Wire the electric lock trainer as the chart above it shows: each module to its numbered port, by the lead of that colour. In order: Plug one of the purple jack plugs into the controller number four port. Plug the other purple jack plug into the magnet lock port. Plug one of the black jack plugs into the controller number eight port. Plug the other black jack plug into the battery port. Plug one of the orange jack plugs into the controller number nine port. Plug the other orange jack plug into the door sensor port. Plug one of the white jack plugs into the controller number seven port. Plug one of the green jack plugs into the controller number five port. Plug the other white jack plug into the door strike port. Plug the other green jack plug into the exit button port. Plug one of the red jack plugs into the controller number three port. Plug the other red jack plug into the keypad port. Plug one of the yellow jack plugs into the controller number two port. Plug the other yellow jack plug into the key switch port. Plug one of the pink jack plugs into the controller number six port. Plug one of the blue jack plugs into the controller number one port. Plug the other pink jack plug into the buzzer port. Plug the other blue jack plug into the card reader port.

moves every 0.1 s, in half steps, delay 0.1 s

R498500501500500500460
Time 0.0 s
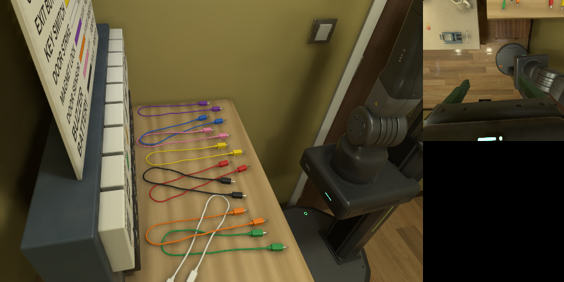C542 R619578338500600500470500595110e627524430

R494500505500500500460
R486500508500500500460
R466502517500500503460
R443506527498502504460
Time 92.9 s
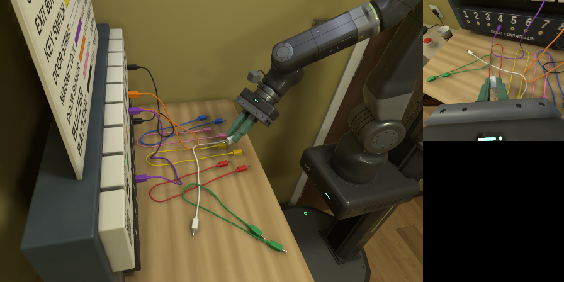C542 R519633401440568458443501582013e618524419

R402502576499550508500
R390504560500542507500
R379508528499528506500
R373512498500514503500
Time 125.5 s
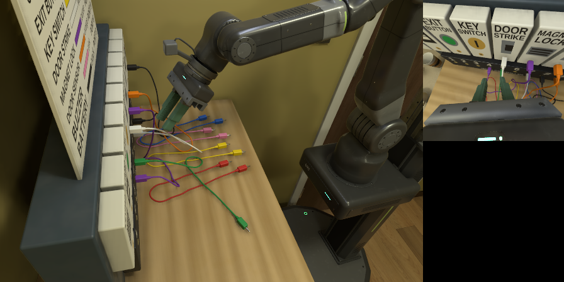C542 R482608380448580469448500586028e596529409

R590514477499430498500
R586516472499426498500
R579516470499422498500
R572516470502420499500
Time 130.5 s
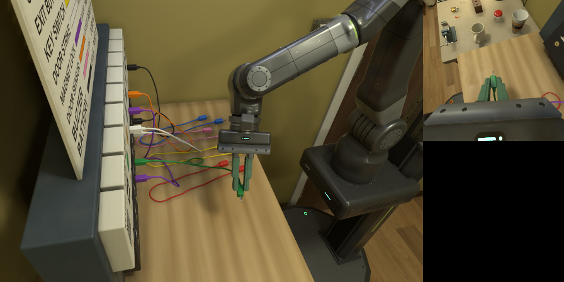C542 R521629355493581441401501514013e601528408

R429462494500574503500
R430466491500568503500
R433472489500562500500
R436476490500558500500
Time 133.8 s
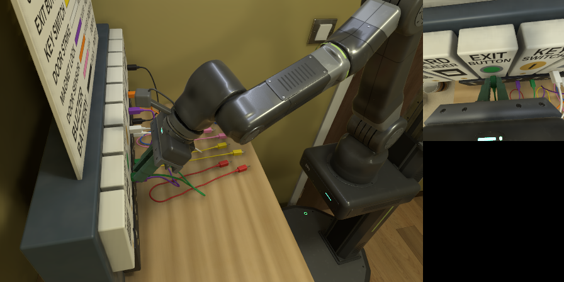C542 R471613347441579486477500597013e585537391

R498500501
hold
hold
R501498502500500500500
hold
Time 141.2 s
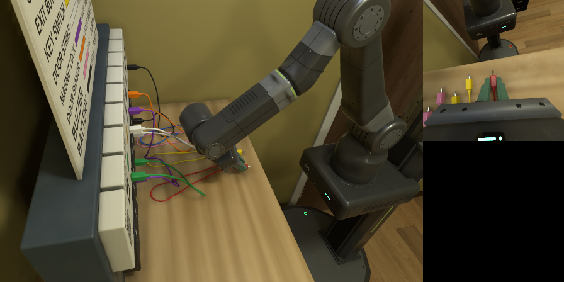C542 R532653396556580521519512402013e568545395

R496406501
R494386499500504500500
R494380495500518500500
R493390487500536497500
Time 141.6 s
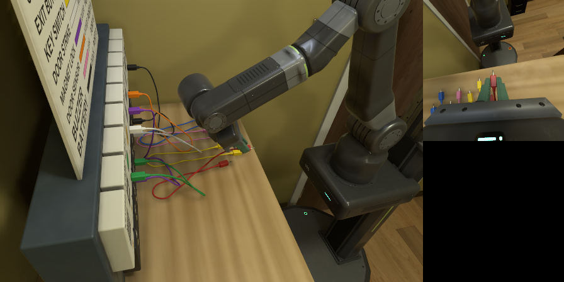C542 R531631395556581517513512402013e577538400

R496428484500556497500
R498468480499572498500
R498496480499580498500
R495506476499580498500
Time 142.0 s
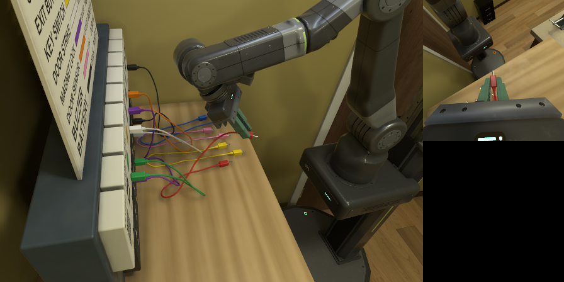C542 R530622391559580488465512407013e580536406

R492510476499580498500
R487512475500580500500
R481512474500580500500
R478510474500580500500
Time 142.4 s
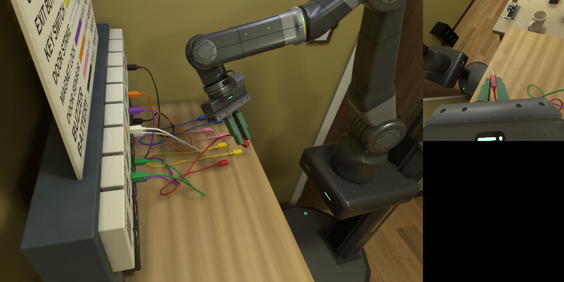C542 R527624386546579460424513437013e582534411

R477510475500580500500
R475510472498580501500
R472510471498580501500
R467512472501580502500
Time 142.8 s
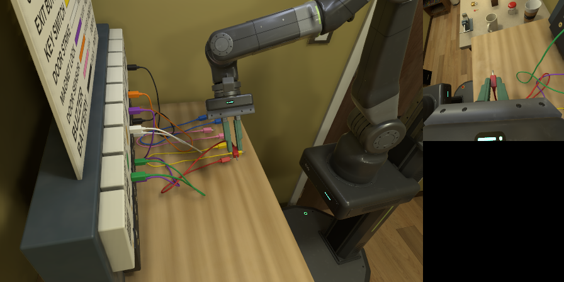C542 R521627380516579441401513491013e590531414

R463512470501580502500
R459512468501580502500
R455512466498578501500
R451512466500576503500
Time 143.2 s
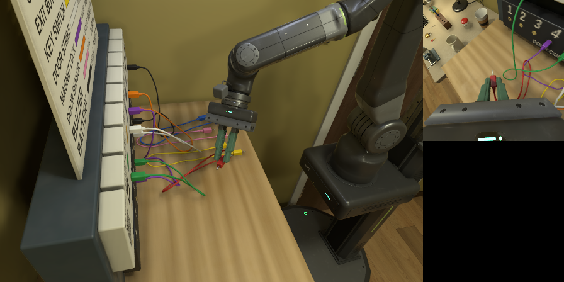C542 R511630373476579443417513554013e600527413

R451510469501568502500
R453508470501560502500
R456508473501550502500
R457508474501542502500
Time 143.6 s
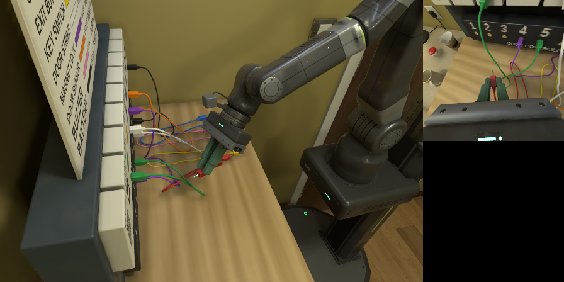C542 R502632367455579458446513583013e601528408

R456506477501536502500
R452506475500532503500
R436510472500528503500
R420516471501522502500
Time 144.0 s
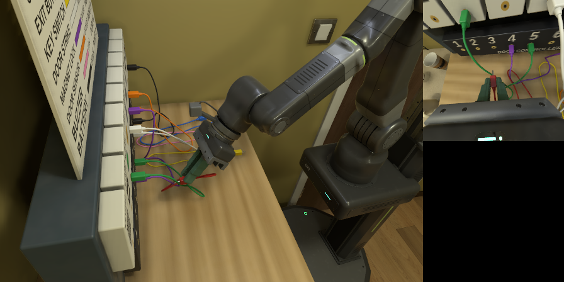C542 R492634362445579472470513594013e595530401

R424524473501512502500
R442530481
R466526490498500501500
R485516496
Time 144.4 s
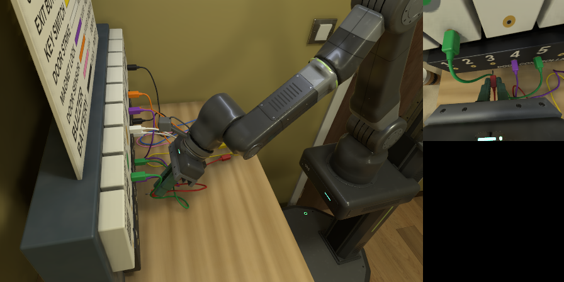C542 R476640357443579476477512597013e580538393

hold
hold
hold
R498500501500500503500
R494500499
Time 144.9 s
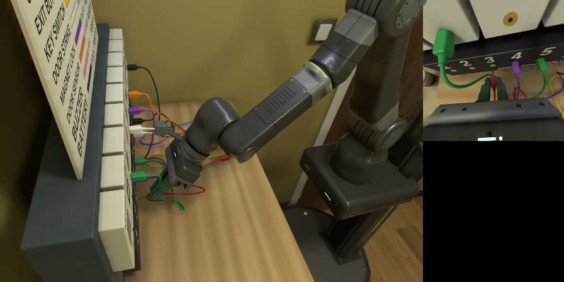C542 R476641356443578476477512596013e579539392

R493498500498502504500
R492498499
R492498499
R490498500
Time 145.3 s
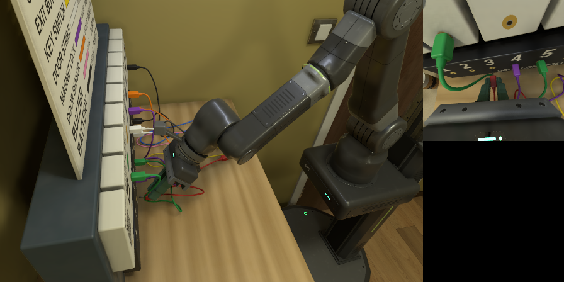C542 R474641356441577476477513597013e578540392

R490498500
R492498499
R492498499
R489498498
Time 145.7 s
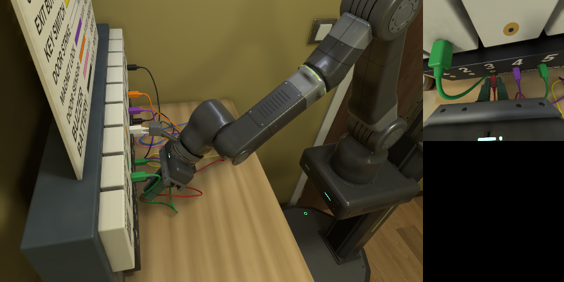C542 R472641356441577476478513597013e577541391

R489498498
R489498498
R486498498
R483498497
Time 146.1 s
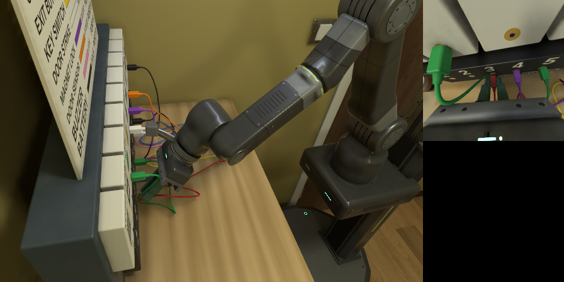C542 R470641355441577476477513597013e576541391

R483498497500500503500
R485498496
R488498497
R492498499
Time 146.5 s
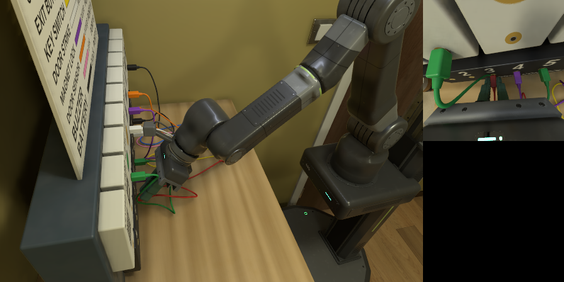C542 R470641355442578476477512597013e575542391

hold
hold
R494498499
R500498500
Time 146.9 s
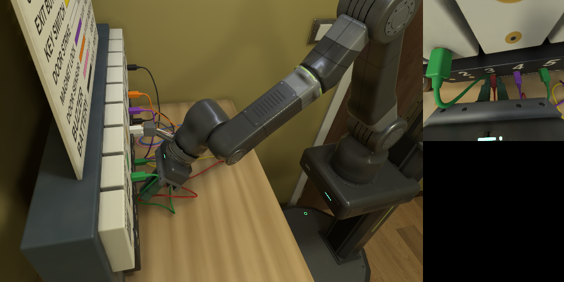C542 R470641355442578476477512597013e575542391

R510498503
R525498507
R548500512
R571504520
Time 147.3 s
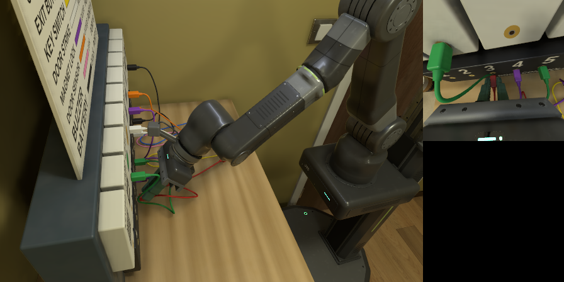C542 R474641356440577476477513597013e579539392

R583506529
R587506538
R584488548
R567468545
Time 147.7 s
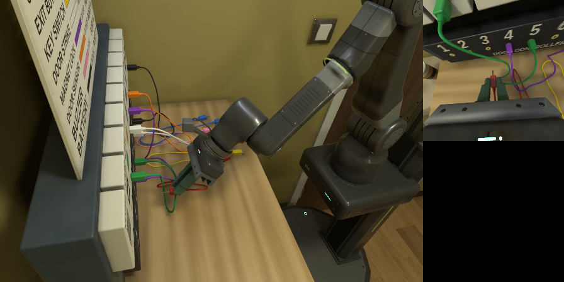C542 R492641364440577476477513597013e590533398

R522456514
R472460478
R432482458
R418508458
